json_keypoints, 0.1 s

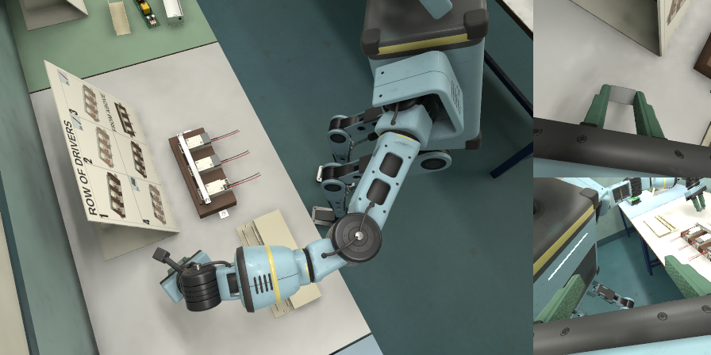R 368 -78 348, -44 82 -35, 89 44 -10, 110. L 506 655 51, 40 -30 -87, -59 -81 1, 32. Base. Camera 343 835 1005, 1 -44 -90, -98 -19 9
{"right": {"points": [420.5, -176.6, 390.7, 309.4, -106.0, 354.7, 425.6, -49.2, 342.1]}, "left": {"points": [459.1, 690.9, 154.8, 491.1, 634.2, 50.7, 521.8, 676.1, 50.3]}, "base": [0.0, 0.0, 0.000]}

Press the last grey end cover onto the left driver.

{"right": {"points": [420.0, -176.7, 390.9, 308.9, -106.1, 354.8, 425.2, -49.3, 342.2]}, "left": {"points": [432.2, 672.1, 168.4, 473.5, 624.5, 64.1, 494.1, 661.7, 64.0]}, "base": [0.0, -0.1, 0.000]}
